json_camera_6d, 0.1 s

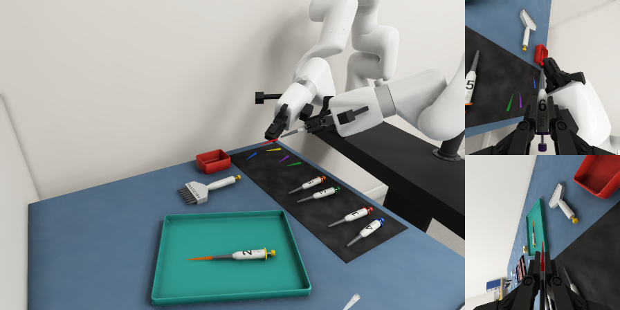R 109 -61 791, -54 73 -41, 6 52 85, 6. L 215 -79 774, -85 28 45, -35 -94 -7, 15. Camera 464, 1 -87 -49
{"right": {"position": [0.109, -0.061, 0.791], "rotation": [-0.838, -0.441, 0.322, 0.056, 0.517, 0.854], "gripper": 0.006}, "left": {"position": [0.215, -0.079, 0.774], "rotation": [-0.406, 0.214, -0.889, -0.346, -0.936, -0.067], "gripper": 0.015}}

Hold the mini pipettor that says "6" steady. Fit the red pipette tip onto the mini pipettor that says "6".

{"right": {"position": [0.114, -0.065, 0.792], "rotation": [-0.850, -0.429, 0.306, 0.040, 0.527, 0.849], "gripper": 0.000}, "left": {"position": [0.214, -0.079, 0.774], "rotation": [-0.406, 0.214, -0.889, -0.346, -0.936, -0.067], "gripper": 0.000}}
